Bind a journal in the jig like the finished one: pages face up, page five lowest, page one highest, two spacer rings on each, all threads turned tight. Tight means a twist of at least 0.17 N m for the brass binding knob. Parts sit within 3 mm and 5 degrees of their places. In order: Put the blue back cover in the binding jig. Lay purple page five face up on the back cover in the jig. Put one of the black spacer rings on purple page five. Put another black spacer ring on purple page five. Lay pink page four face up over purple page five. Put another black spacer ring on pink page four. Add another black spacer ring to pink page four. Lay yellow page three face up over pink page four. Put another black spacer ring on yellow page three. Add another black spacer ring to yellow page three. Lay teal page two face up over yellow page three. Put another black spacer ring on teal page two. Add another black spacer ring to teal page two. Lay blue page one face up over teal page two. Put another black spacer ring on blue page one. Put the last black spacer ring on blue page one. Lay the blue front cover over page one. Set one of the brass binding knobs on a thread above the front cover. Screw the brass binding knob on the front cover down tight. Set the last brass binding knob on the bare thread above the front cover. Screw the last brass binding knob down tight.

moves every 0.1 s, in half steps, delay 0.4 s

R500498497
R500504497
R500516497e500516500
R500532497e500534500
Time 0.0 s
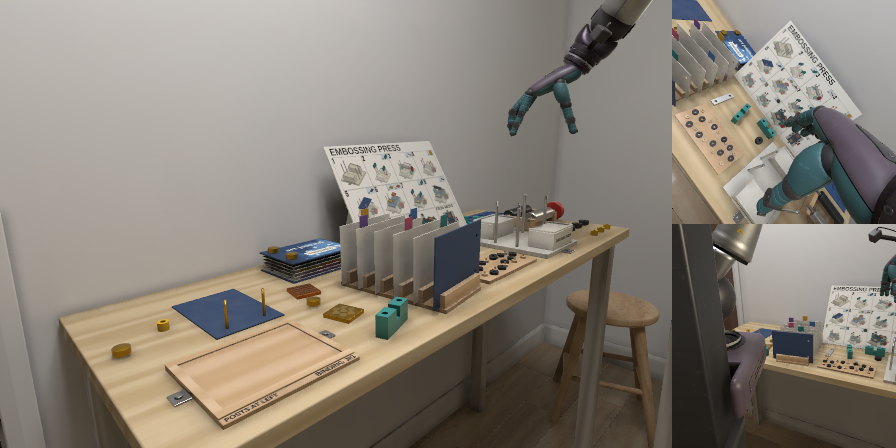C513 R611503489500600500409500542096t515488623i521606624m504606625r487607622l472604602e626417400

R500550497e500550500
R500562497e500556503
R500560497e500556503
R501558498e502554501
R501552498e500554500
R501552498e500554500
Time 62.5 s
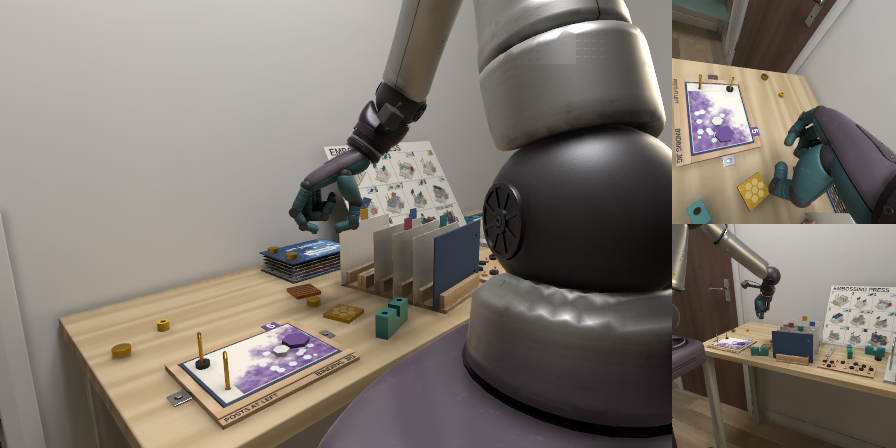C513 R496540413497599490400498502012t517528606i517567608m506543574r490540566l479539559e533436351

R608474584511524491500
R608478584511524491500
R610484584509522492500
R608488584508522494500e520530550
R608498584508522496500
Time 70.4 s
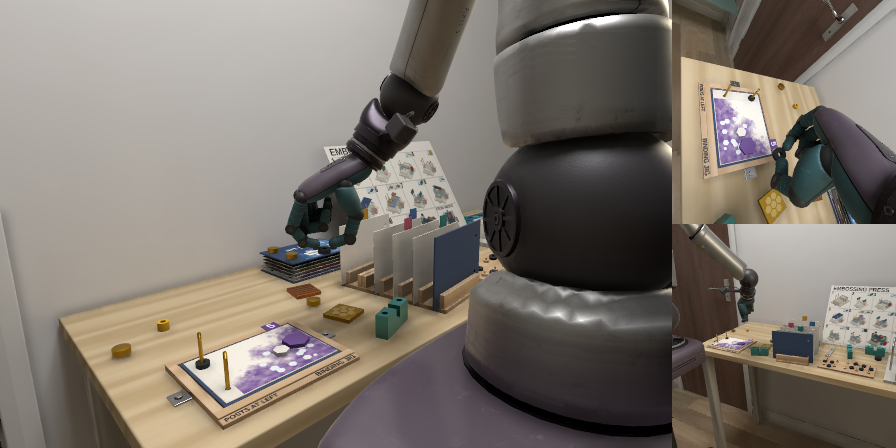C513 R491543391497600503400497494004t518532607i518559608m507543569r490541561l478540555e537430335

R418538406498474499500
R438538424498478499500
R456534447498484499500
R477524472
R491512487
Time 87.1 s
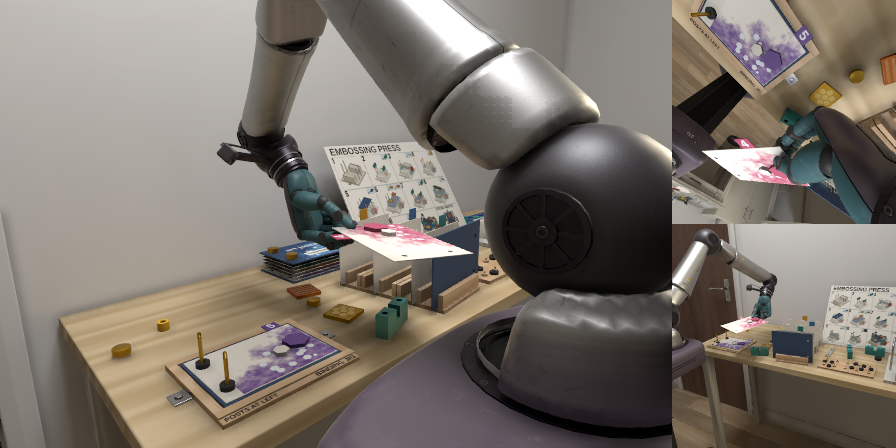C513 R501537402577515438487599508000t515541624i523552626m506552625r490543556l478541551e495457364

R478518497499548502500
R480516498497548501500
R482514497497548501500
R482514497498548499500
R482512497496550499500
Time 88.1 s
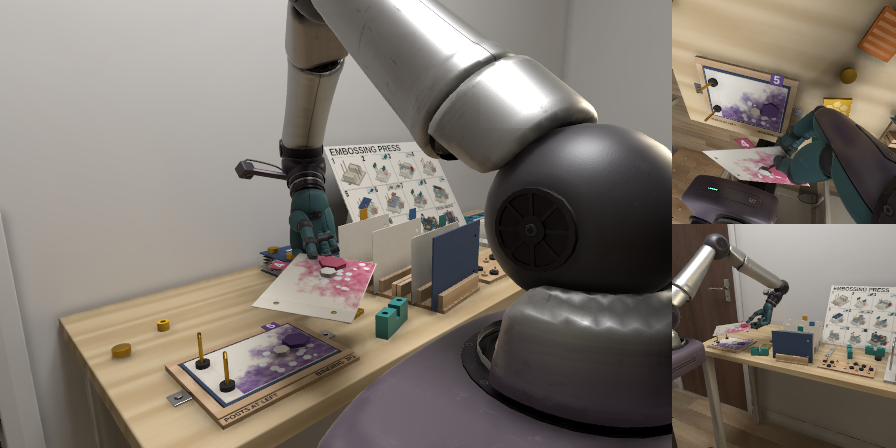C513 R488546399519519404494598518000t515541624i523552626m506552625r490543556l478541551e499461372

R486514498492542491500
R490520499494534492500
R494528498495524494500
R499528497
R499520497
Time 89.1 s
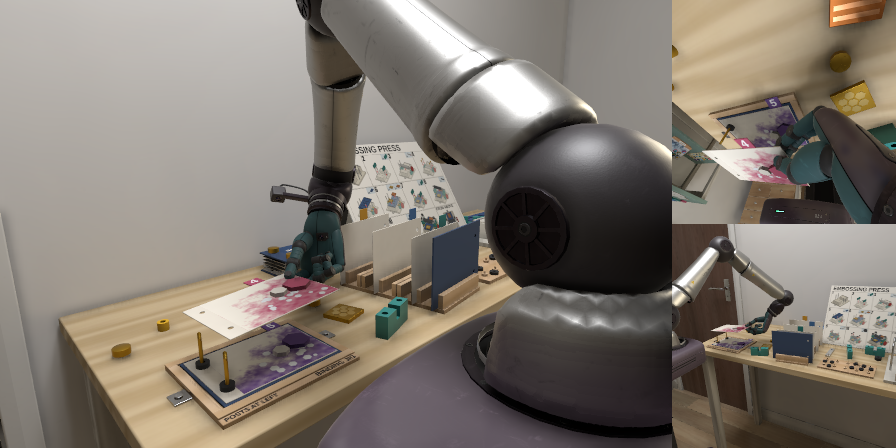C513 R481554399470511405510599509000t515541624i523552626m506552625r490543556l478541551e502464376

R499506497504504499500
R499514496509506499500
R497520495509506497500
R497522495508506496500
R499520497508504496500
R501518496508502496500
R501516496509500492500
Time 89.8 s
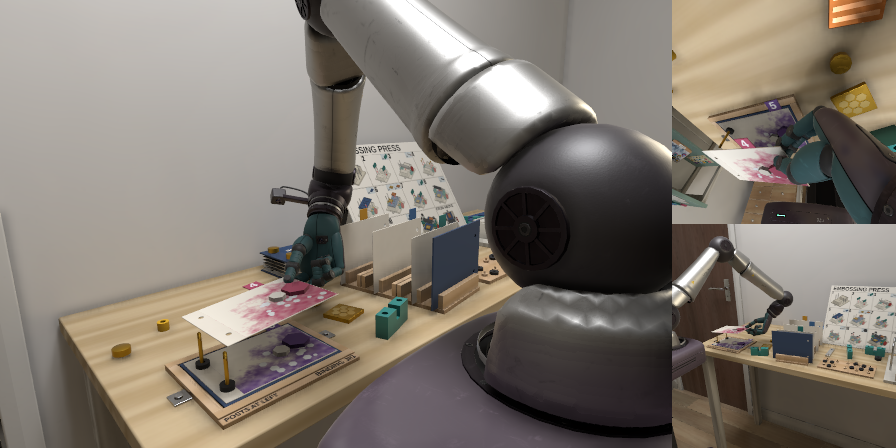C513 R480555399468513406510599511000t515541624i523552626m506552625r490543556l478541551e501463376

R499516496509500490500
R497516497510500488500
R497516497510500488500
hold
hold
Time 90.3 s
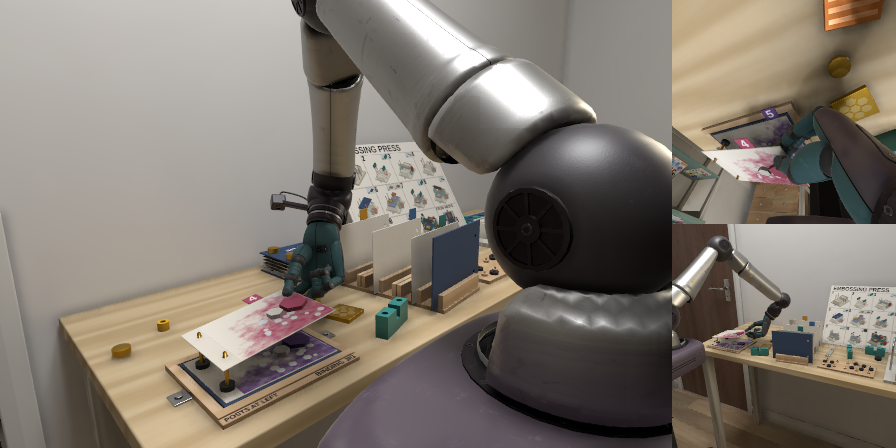C513 R480560398467520408514598516000t515541624i523552626m506552625r490543556l478541551e500463374

R503500499503500499500
hold
hold
hold
Rt502511496i499495498m499495498
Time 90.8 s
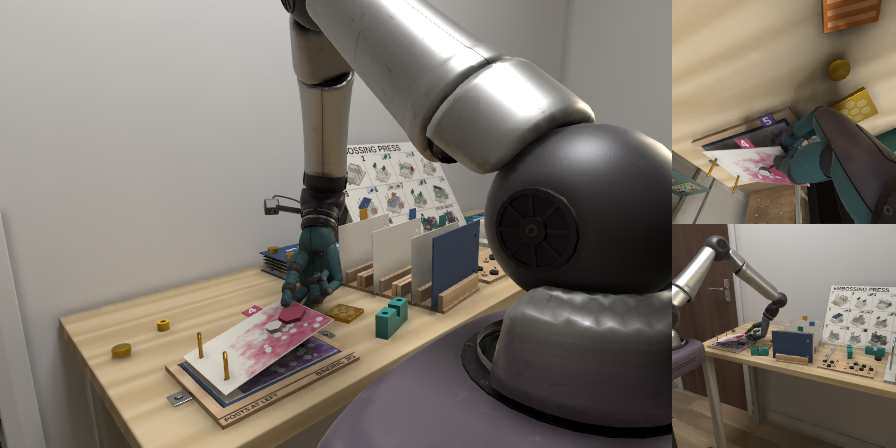C513 R479563398468527409520596521000t515541624i523552626m506552625r490543556l478541551e497462372

Rt499500500i500499500m500499500
Rt500498500i500502500m500502500
Rt500496500i500504500m500504500
Rt501490499i500510499m500512499r500499502l500499501
Rt501490500i500511500r500500504l500499504
Rt500494500i500508500r500499504l500499503
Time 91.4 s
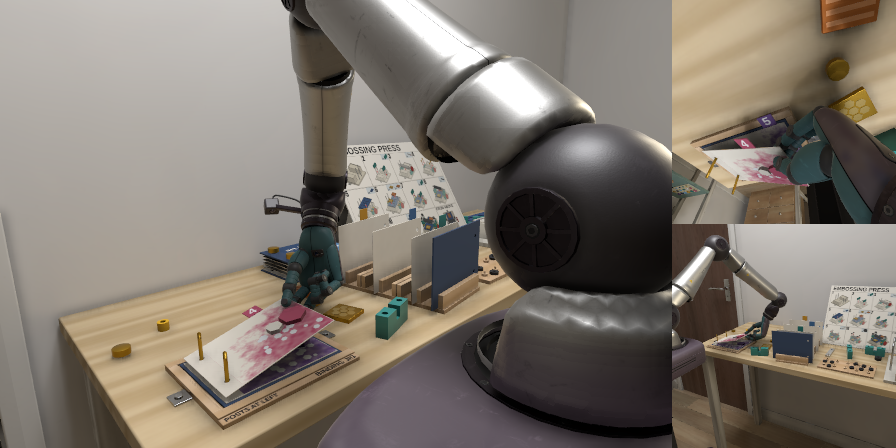C513 R479563398468528409521595522000t514539624i524553626m506553626r490543556l478541551e497462372

Rl501499505
R501500498504498499500r500497504l501499504
R501500498509498497500r500498504l501499504
R499500496521496494500
R499502496530494491500r500500502
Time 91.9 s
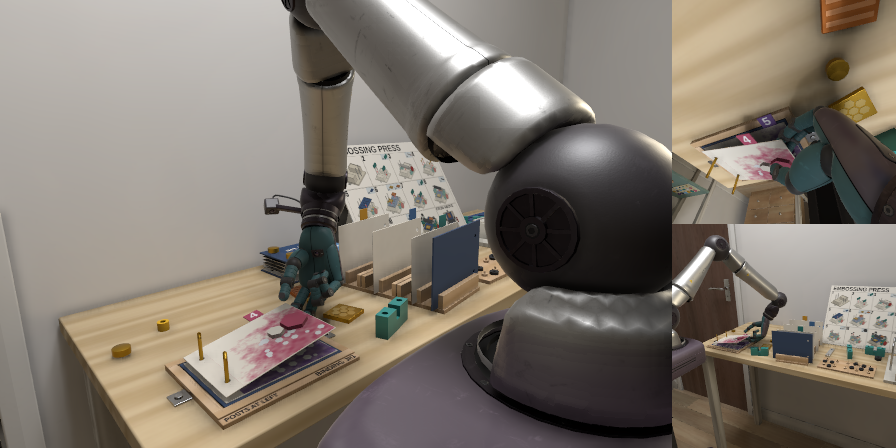C513 R479563398468528409521595522020t515529624i523565626m506565625r490542560l478540555e497462372

R500502494538492487500r500500502
R500502494540490485500
R500502494542490486500
R498502493542490486500
R498502493540492485500
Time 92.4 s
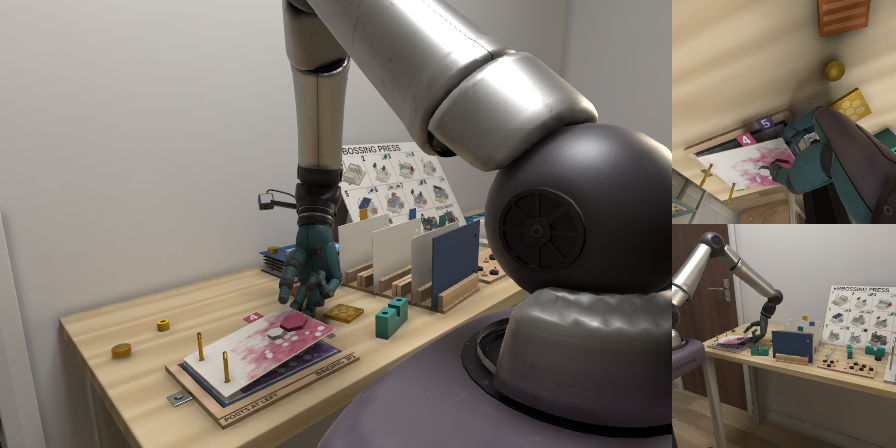C513 R479564398472540413524591534021t515529624i523565626m506566625r490540565l479539559e496459368

R498502493538492487500
R504502499528494490500
R514502510519496493500
R523492520
R528474523
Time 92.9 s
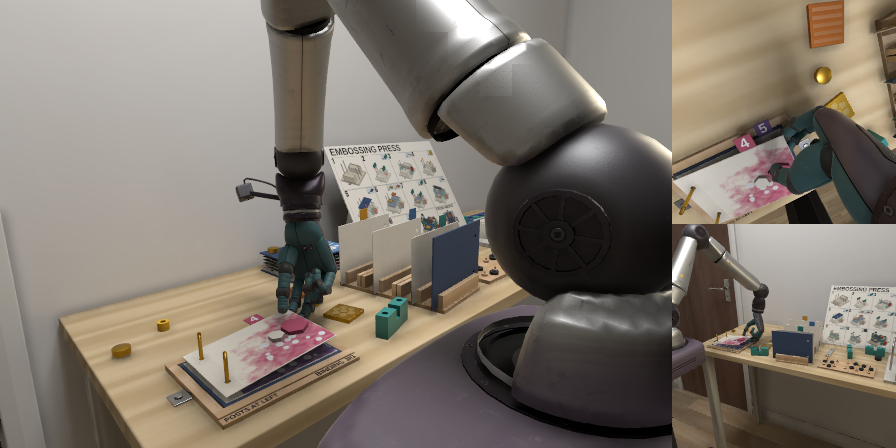C513 R479566397483566427529574560021t515529624i523565626m506566625r490540566l479539559e493451354

R529446522
R532418518
R529410513e532468472
R524418510e527472473
R517442505
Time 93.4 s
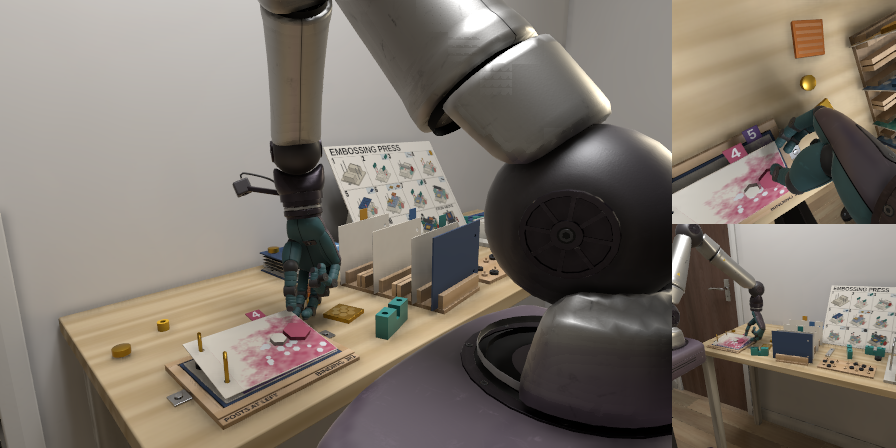C513 R483564400487574434531566569021t515529624i523565626m506565625r490540566l479539559e493448349

R510466503
hold
hold
hold
R503500499
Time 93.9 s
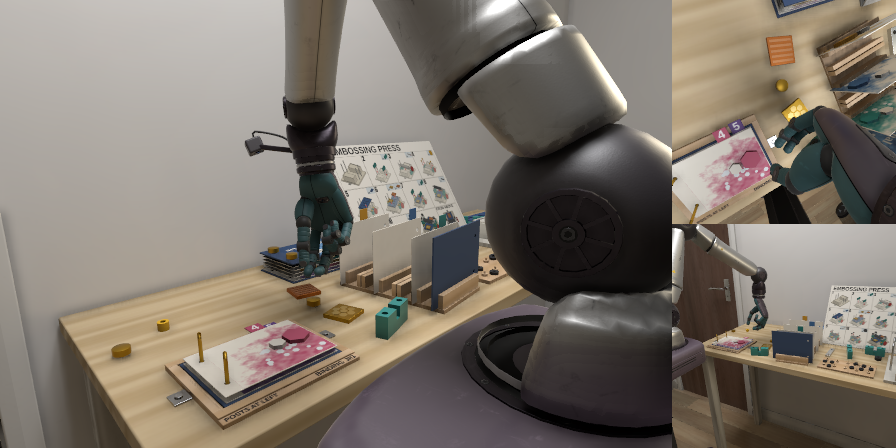C513 R488549403487575435531566569021t515529624i523565626m506565625r490540566l479539559e499442344

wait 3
R503500499
hold
hold
Rt500498501i500502501m500499500
Rt500490502i499512502m499492496
Rt500476503i497526502m499482478
Rt500466499i493533498m500481462
Rt500470496i493526495m500488463
Rt501482496i498514496m501499477
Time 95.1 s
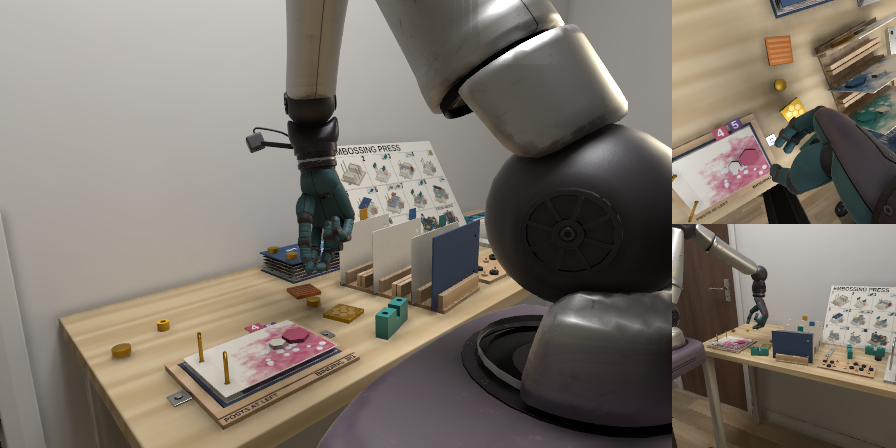C513 R488548403487574434531566569023t515528624i523567626m506565625r490540566l479539559e500442343

Ri498505498m501499490
Rm500500494
hold
Rm500500498
R505494504500498500500t500514501i500485501
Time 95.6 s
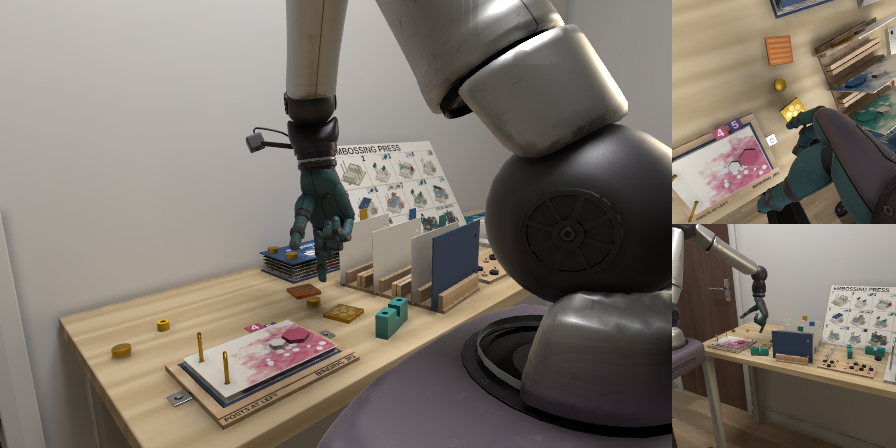C513 R488548403487574434531566569071t515489623i517605624m506544579r490540566l479539559e500442343

R512480514504494501500t500516501i500482497
R525464533506488502500t500514498i500484493
R543452557511478504500t500510493i501487484
R560448577513470504500t500512485i501489487
R571448589516464503500t500509485i501490492
R578448593518462503500t501510490i501491498
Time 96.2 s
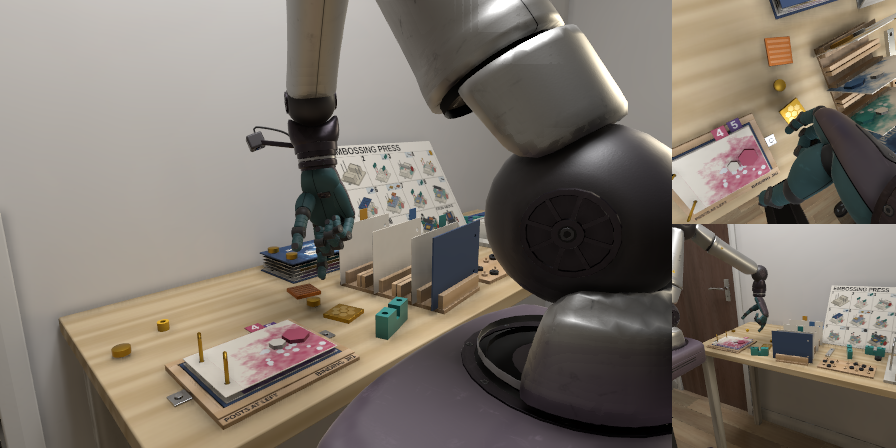C513 R488547403488575435530566569053t516499624i515591624m506544575r490540566l479539559e500442343

R580452592518460503500t501510496i501495500
R585456591517460505500t501510499i501495500
R587462590517460505500t500503499
R594468588517462505500
R600478581515462505500t500501500i500499500
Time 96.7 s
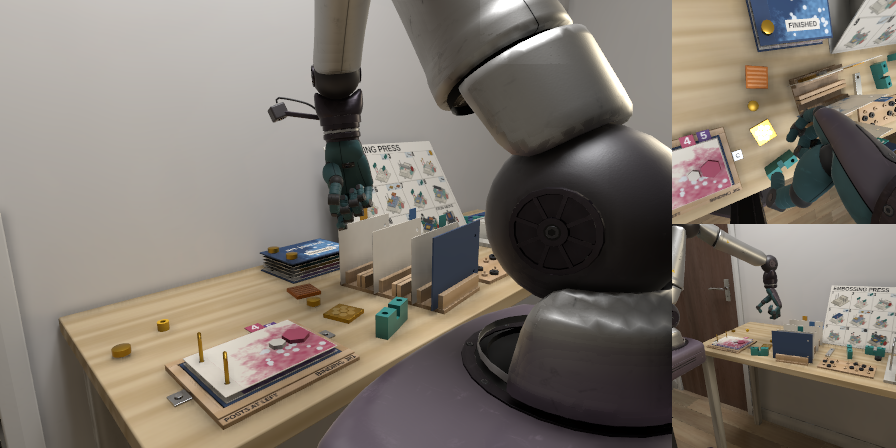C513 R500537419499580441513559580026t516517608i517572608m506544575r490540566l479539559e506441348

R607486573515464505500t501503500
R613496567515464507500t500499500i500499500
R615502563515464507500t500503499i500495499m500500499r500500499l500500499e555520553
R616508563514464509500t500501500i500499500m500500499r500501500l500501500
R615514563516464509500t500505499i500496499m500500498r500501499l500500499
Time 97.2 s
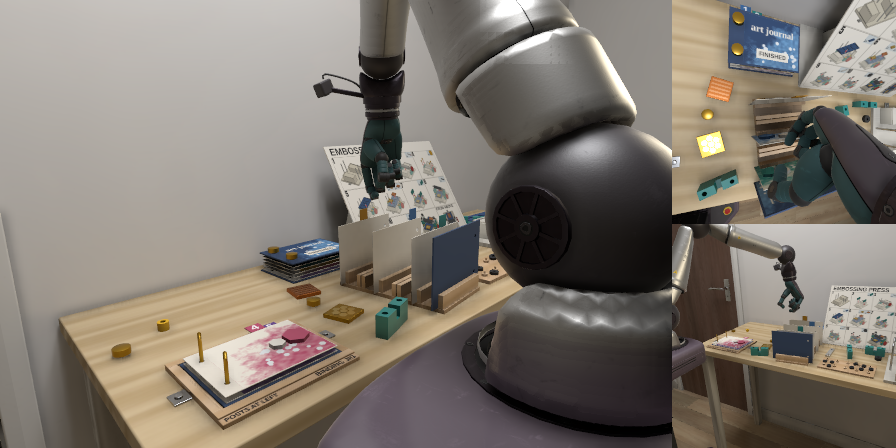C513 R519530439512587452487549586016t517524606i518567608m506544574r490540566l479539559e515442357

R613528560517464514500t500500501i499502500m500500501r500500501l500500501
R613542556517464514500i500502500
R610554551518464516500
R605564545519464519500
R604572543519464519500
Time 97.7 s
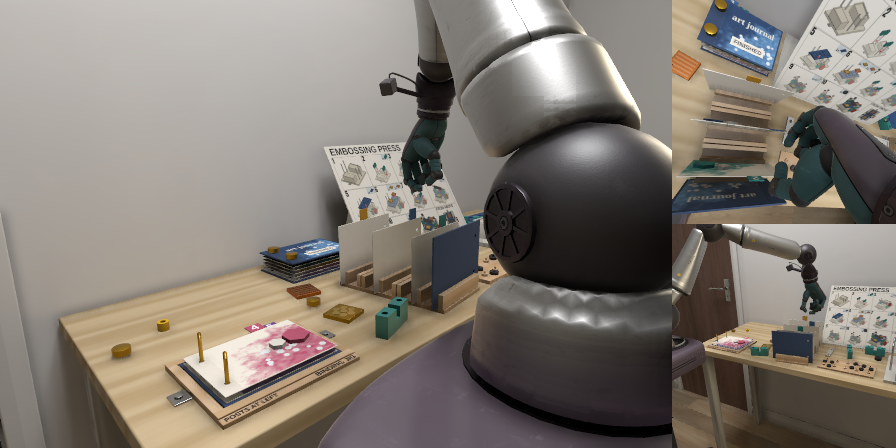C513 R543530454518592465462539584011t517528606i518564607m506543573r490541565l478539559e527446368

R601576538519466519500
R599580537519466519500
R596582534519468519500
R593584531519468519500
R582580525517472518500
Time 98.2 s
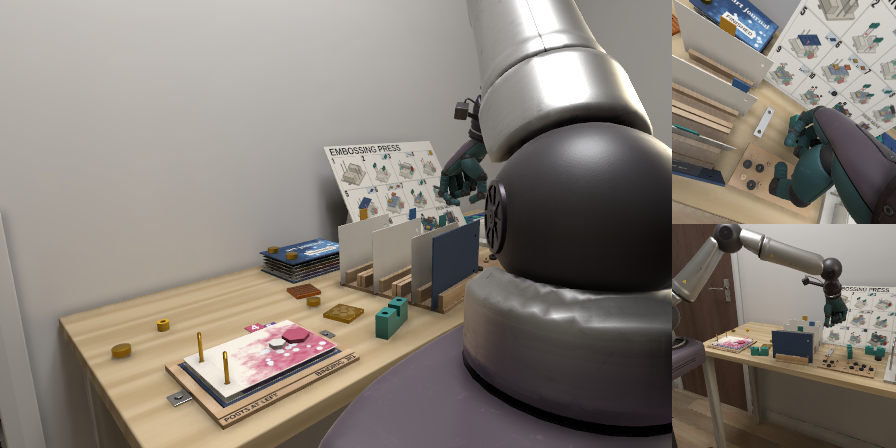C513 R566542465514597481437523574012t517528607i518566607m506543574r490540566l478539560e547457380

R560570516513480512500
R535554509508488507500
R516532503505494504500
hold
hold
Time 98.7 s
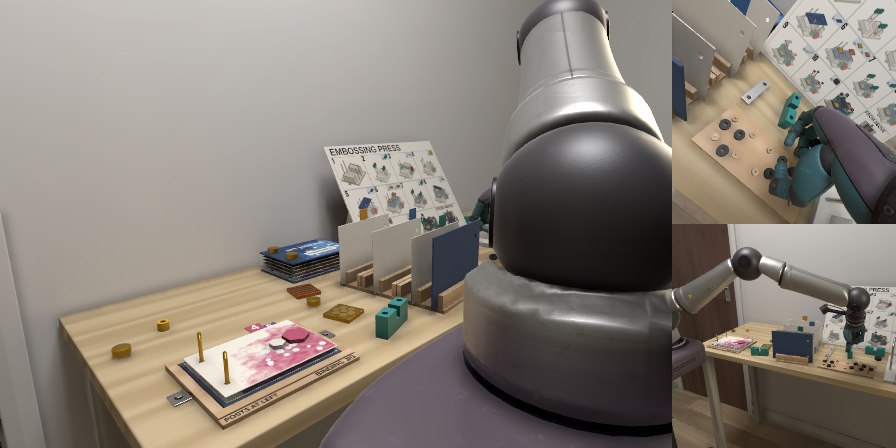C513 R585560474503600496419505559012t517527607i518566607m506543574r490540566l478539560e570479389

hold
hold
hold
hold
R497496497
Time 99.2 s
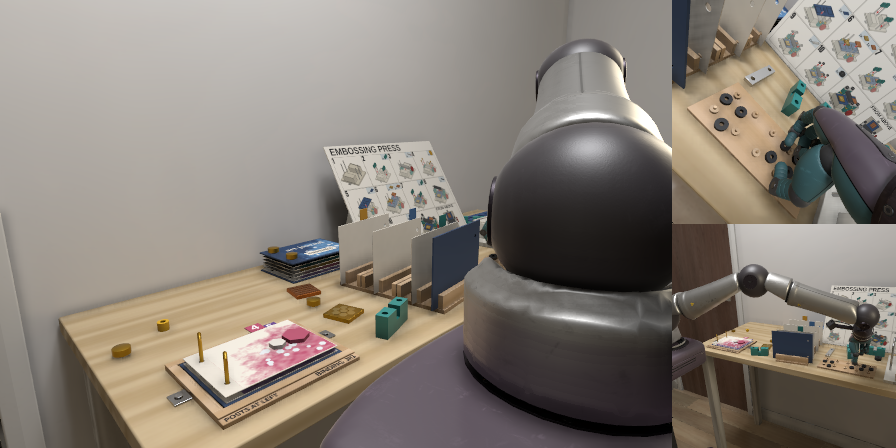C513 R590567475500600500416500554012t517527607i518566607m506543574r490540566l478539560e575488390

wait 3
R498516499
R496532499
R496544499
R498538499
R499526497
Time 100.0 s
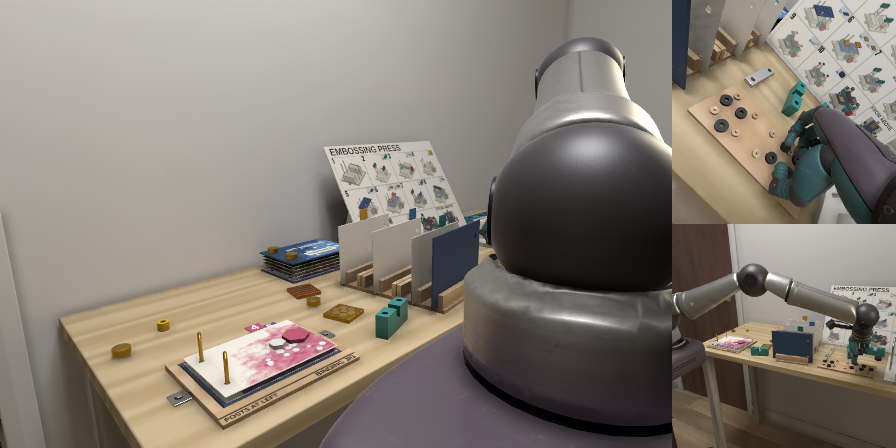C513 R590567475500600500416500554012t517527607i518566607m506543574r490540566l478539560e575488390

hold
hold
hold
hold
Rt500505499i500495500
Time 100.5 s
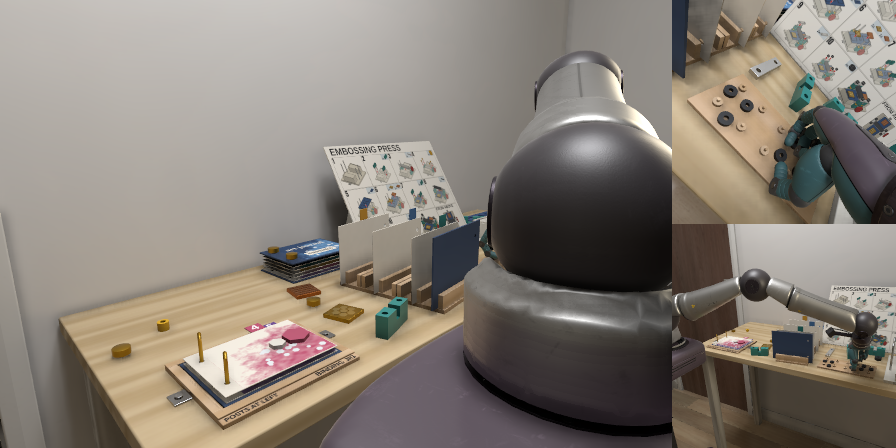C513 R589574476500600500416500554012t517527607i518566607m506543574r490540566l478539560e575492391

hold
hold
Ri500495500
Rt500501500
Ri500498500
Ri501499499m500500499r500500499l501500499
